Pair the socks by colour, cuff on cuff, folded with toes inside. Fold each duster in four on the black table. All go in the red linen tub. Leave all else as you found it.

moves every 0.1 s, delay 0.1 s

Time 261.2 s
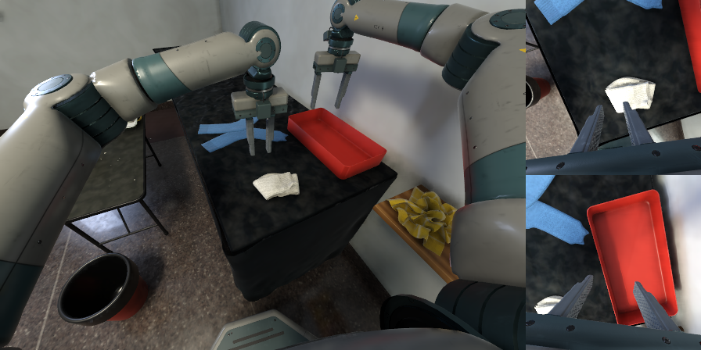C546 R557583416500600500600500505080e597521340 L498590360500600500597499526038e420538322 E486546

L427495486499501500500e437489478
L428497486
L446498489
L468499492
hold
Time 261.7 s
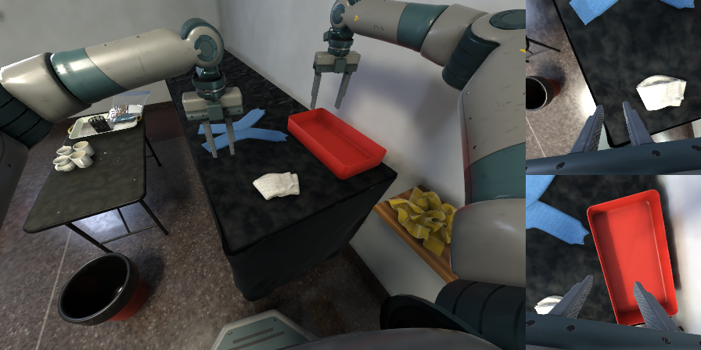C546 R558583416500600500600500505080e597521341 L471588356501600501597499525038e396534314 E486546

hold
hold
L499499499
R497499495 L497499499
R488503480501506501500 L488498501
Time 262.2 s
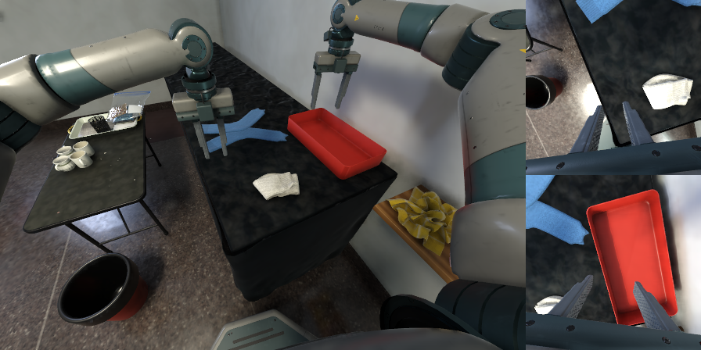C546 R558583416500600500600500505080e597521340 L466588355501600500597499525038e393534313 E486546

R479508462501513502497 L478498503
R471512448502518503500 L469497504
R467514442501520503497 L465497504
R467515441501521504500e523497486 L463497504
R468516443501522504500 L462497504
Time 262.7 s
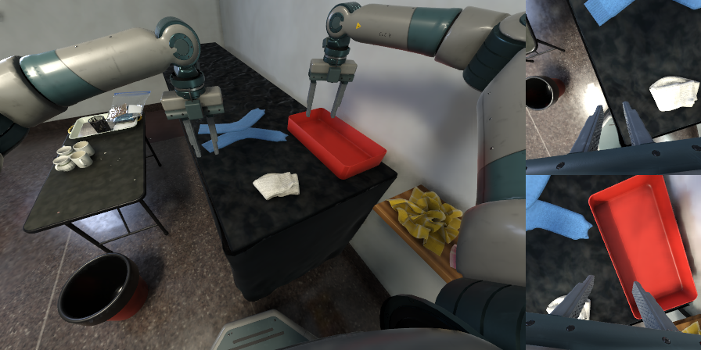C546 R550586404499600503599502490076e606520336 L459587356501600500597499525038e388535310 E486546

R469516445501522504500 L462497505
R470516447501522504500 L462497504
R472517450501522504497 L463497505
R473518452501522504500 L463498505
R475518456501522503500 L463497505
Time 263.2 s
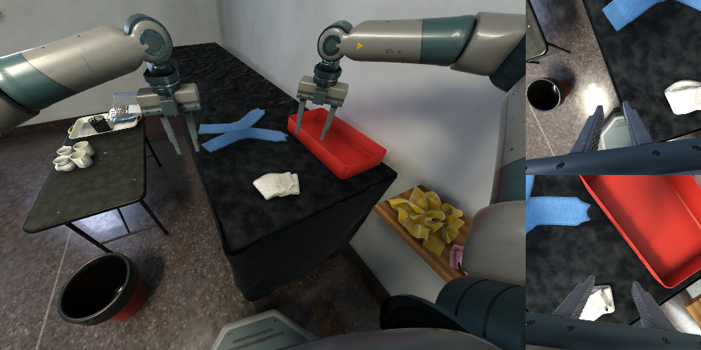C546 R539593384495600506592507462073e612519332 L444587359501600500597499525038e380536305 E486546

R476518458501522503500 L462497505500500501500
R477518461502522503500e496497502 L462497504
R478518463502522504500e494498503 L462497504
R480519467502521504497e491499505 L463497504
R481519470501521504500e490499506 L465498504
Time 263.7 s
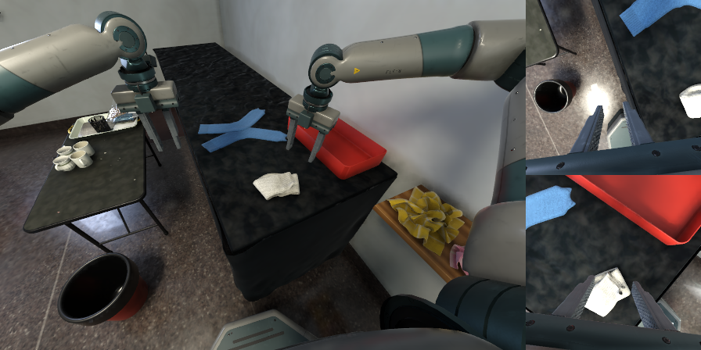C546 R530599370494599510578511439073e612518332 L432586361500600500597500524038e373537300 E486546

R483520473501522504500e488502508 L475498503
R485520476502522503500 L485499502
R486520479502522503500 L494499500
R488520483502522503500
R489520486502522504497
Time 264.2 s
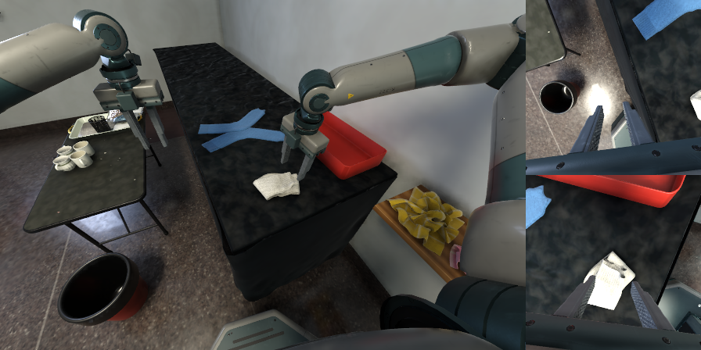C546 R523608358493599515554516418070e608518334 L421586363500600500597500525038e370537298 E486546

R490521489502520504500
R492522492501515503500
R493523494e487510510
R494525495
R494525495
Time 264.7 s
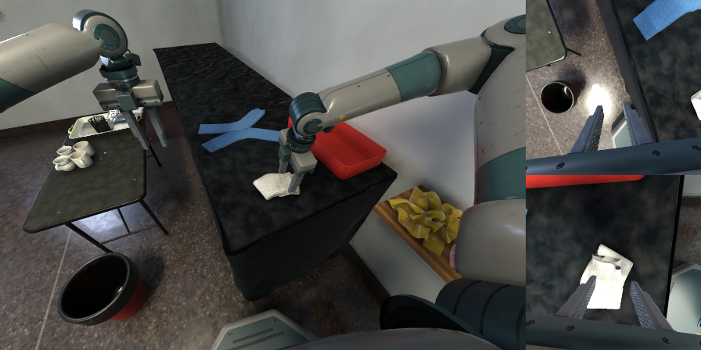C546 R519617354494598519532520407067e604522338 L421586363500600500597500525038e370537297 E486546

R496524496
R497521497
R498517498
R499513499501500500500
R500509499
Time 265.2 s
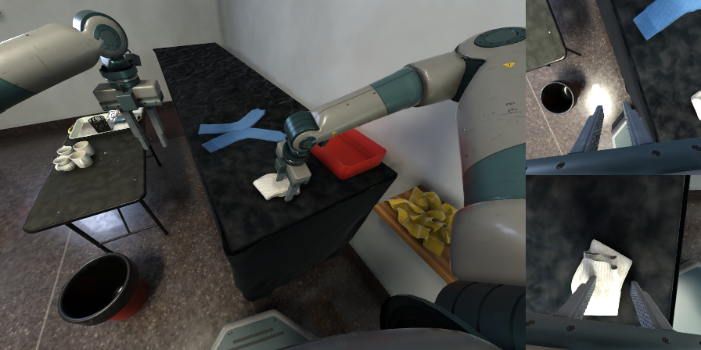C546 R518626353494598518531520407067e600527341 L421586363500600500597500525038e370537297 E486546

R500506499
hold
R500502499500500500494
R500503499499500500500
R500502500499500500493
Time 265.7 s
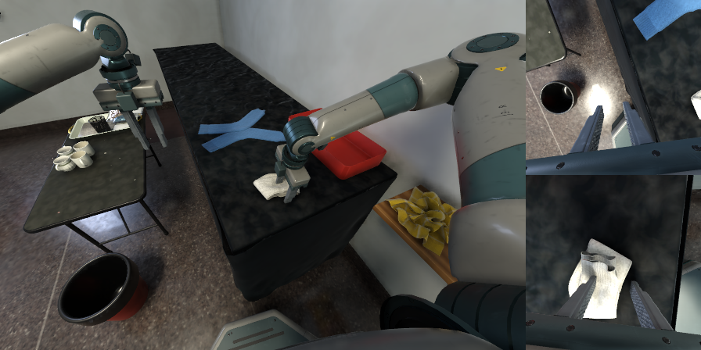C546 R517628353494598519531520407061e600528342 L421586363500600500597500525038e370537298 E486546

R499502500499500499500
R499501501498500499493
R499501502
R499501502498500499492
R499501503
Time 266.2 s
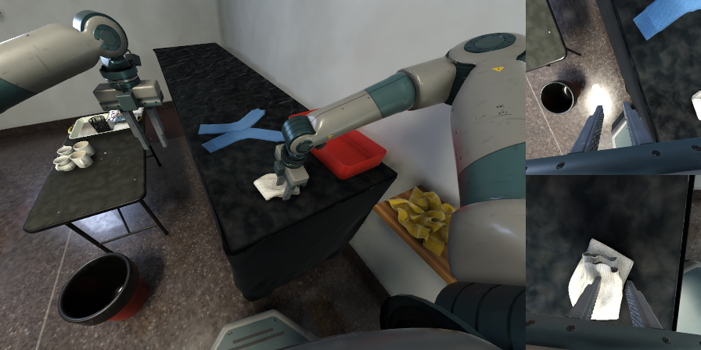C546 R517629354494598517531518407048e599528342 L421586363500600500597500525038e370537297 E486546

R499501503498500499490
R499501504497500499500
R499502504497500499494
R498502505
R498502505497500499492
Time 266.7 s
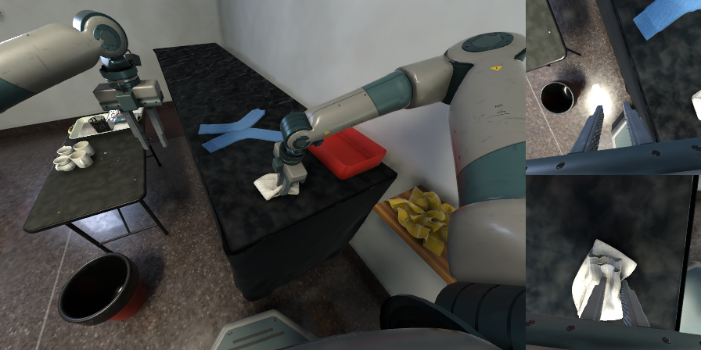C546 R517628356495599516532516407026e598528343 L421586363500600500597500525038e370537298 E486546

R498502506
R499503505497500499493
R498503505
R499503504498500499493
R499503505498500499500
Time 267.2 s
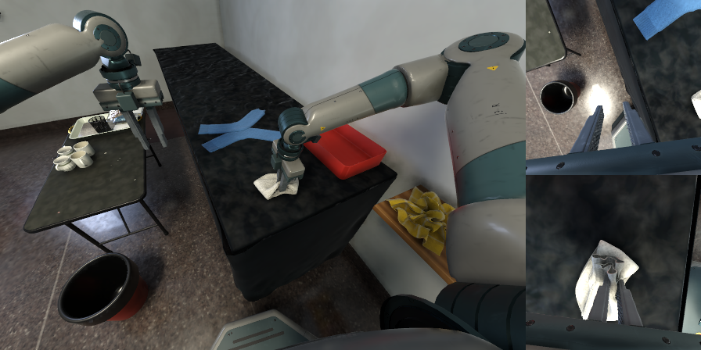C546 R516628358496599513532513406014e597528344 L421586363500600500597500525038e370537298 E486546

R499503504498500499495
R499503503498500500495
R499504502498500500500e495501502
hold
hold
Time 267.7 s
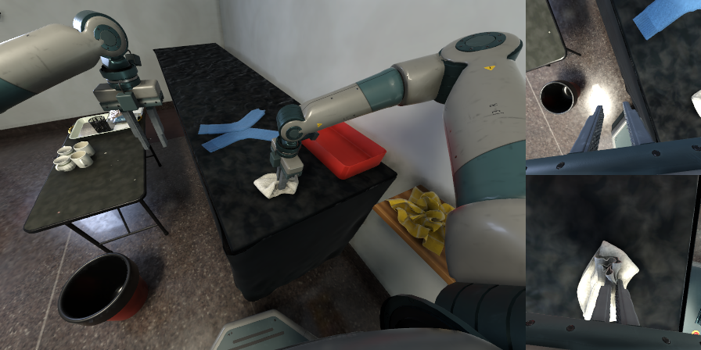C546 R516628359497599510532511406009e596528344 L421586363500600500597500525038e370537298 E486546

hold
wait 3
L500500500
L500500501
hold
hold
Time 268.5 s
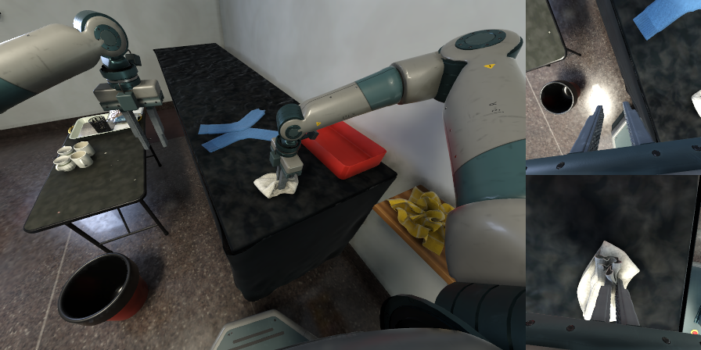C546 R515628360497600509532510406009e595528344 L421586363500600500597500525038e370537298 E486546

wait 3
R499501500
R499488501
R499473501
R500460501
R500453501 L501498498
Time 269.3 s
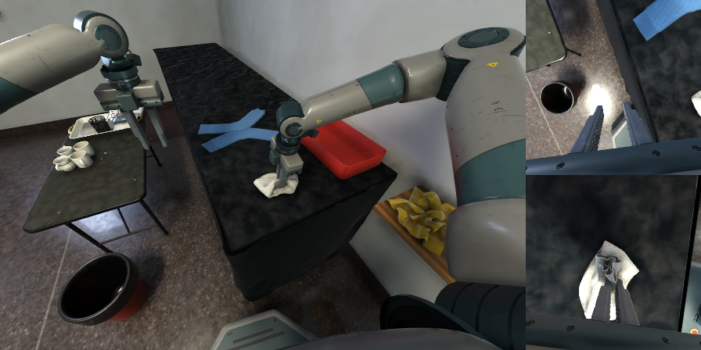C546 R515625360497600509532510406008e596526343 L421586363500600500597500525038e370537298 E486546

R501453501e504475490
R501455502
R501459504
R501462505
R502466506
